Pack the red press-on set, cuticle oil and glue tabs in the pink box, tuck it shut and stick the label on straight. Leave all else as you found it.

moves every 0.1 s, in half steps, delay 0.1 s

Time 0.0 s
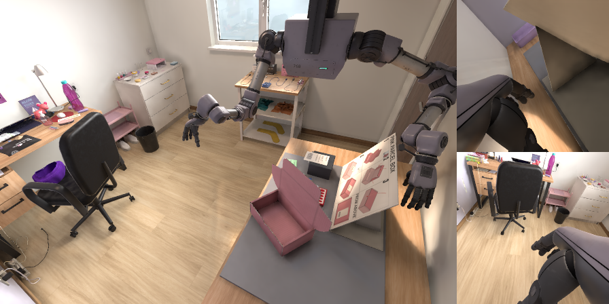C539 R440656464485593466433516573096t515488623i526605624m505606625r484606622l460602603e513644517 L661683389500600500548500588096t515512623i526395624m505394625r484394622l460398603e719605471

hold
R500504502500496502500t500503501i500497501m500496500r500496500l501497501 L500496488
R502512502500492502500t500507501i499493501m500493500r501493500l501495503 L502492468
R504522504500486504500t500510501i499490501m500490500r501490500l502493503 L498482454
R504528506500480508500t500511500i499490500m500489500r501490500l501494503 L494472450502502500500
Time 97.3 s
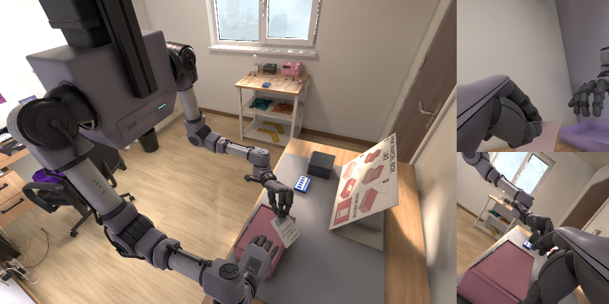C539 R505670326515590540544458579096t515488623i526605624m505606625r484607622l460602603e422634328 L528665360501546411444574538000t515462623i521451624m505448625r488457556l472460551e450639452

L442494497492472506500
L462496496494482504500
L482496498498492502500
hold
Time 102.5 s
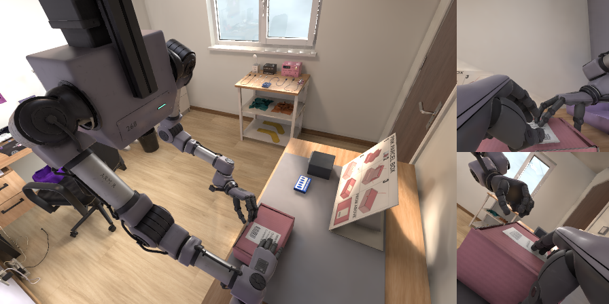C539 R513699339520588544541452578096t515488623i526604625m505608625r484605622l460602603e436628331 L502684369516553417424561524017t515469624i522438625m505438625r489460566l473462559e421633456

Rm500475502
Rr500497500
R492526498m500475502r500498500 L498500502t500501500i500499500m500499500
R490502500m500474502 L486492514t500505500i500495500m500495500
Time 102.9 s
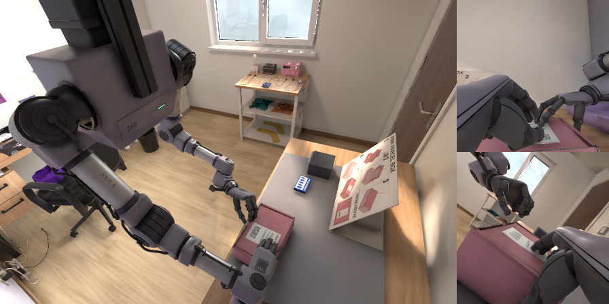C539 R513699339520588544541452578096t515488623i526603625m505608625r484604622l460602603e436628331 L502684369516553417424561524016t515469624i522438625m505438625r489460566l473462559e421633456

R486472502 L468484532t500508500i501492500m500492500
R468466512490504506500r500501500 L452476548t500510500i501490500m500490500
R454478522492504500500i500505499m500491500r500503500 L449468556t500511500i501489500m500489500
R456502528494502498500i501512497m500515499 L453468558t500511500i501489500m500489500
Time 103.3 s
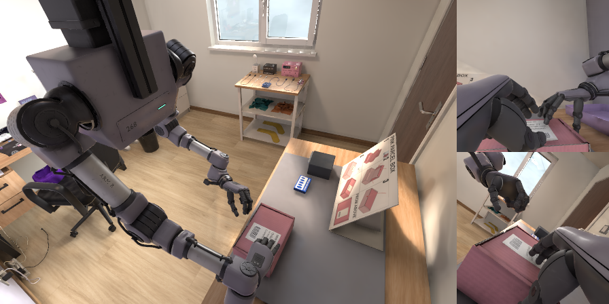C539 R509694340518590540543456579084t515488623i525592628m505583627r484604622l460602603e429633337 L495680377516553417424561524034t515477625i523428625m505428625r489460566l473462559e415629463

R470524524496500498500i501512497m500522499 L460468552t500512500i501489500m500489500
R484536514498500498500i501508498m500519498 L472476538
R494536506m500510498 L484486524
R496526500 L494492510
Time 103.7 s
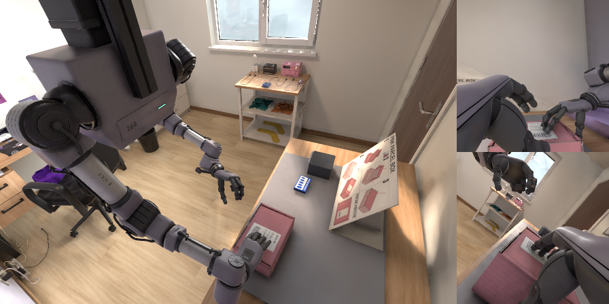C539 R503699345521590538543457579096t515488623i526606624m505607625r484606622l460602603e422636343 L487674388516553417424561524059t515490625i524416625m505416625r489460566l473462559e410621476

R496516500m500498501r500500499 L498498504
R496490502i500497501m500496502r500499500
R494460502i500496501m500494502r500498500
R484436488498500504500
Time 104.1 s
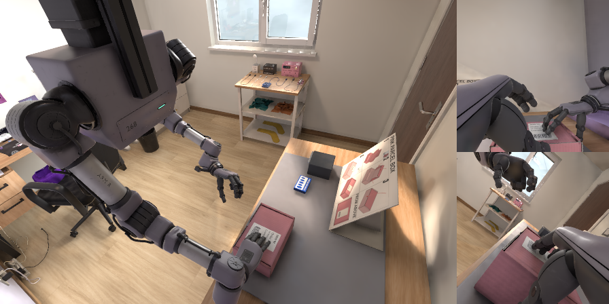C539 R503698345521590538543456579096t515488623i526606624m505608625r484607621l460602603e421636342 L487673389516553417424561524060t515491625i524416625m505416625r489460566l473462559e410620478

R470424466m500499500
R464420456500500504500i500501500m500501500
R464418460502500506500
R474432472
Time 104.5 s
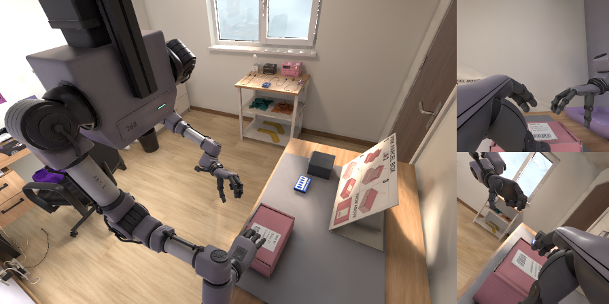C539 R497681338519591537544458579096t515488623i526605624m505606625r484606621l460602603e414638342 L487673388516553417424561524060t515491625i524416625m505416625r489460566l473462559e410620479

R482450484502498502500
R490470494
hold
hold
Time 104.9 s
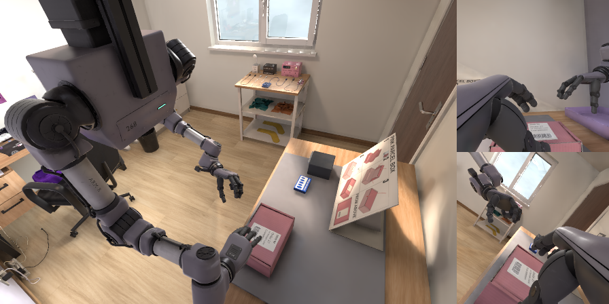C539 R493672335517591538544458579096t515488623i526605624m505606625r484606621l460602603e409638339 L487673388516553417424561524060t515491625i524416625m505416625r489460566l473462559e410620478

hold
hold
hold
hold
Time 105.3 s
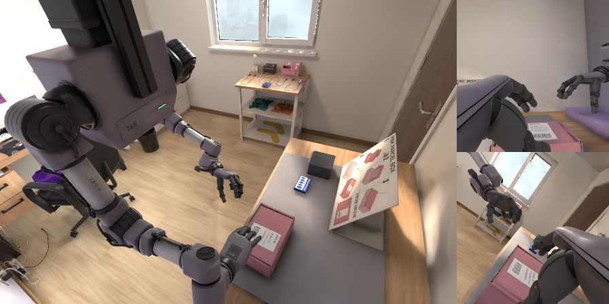C539 R493672335517591539544458579096t515488623i526605624m505606625r484606621l460602603e409638338 L487673388516553417424561524060t515491625i524416625m505416625r489460566l473462559e410620478

hold
hold
hold
hold
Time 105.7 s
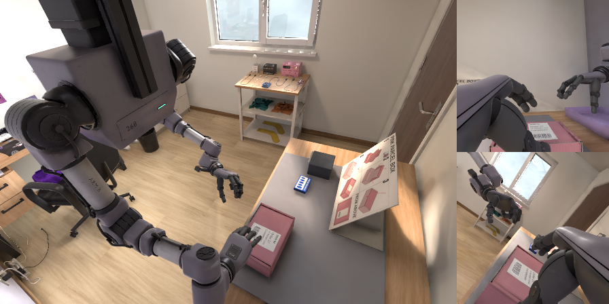C539 R493672335517591539544458579096t515488623i526605624m505606625r484606621l460602603e409638338 L487673388516553417424561524060t515491625i524416625m505416625r489460566l473462559e410620478

done
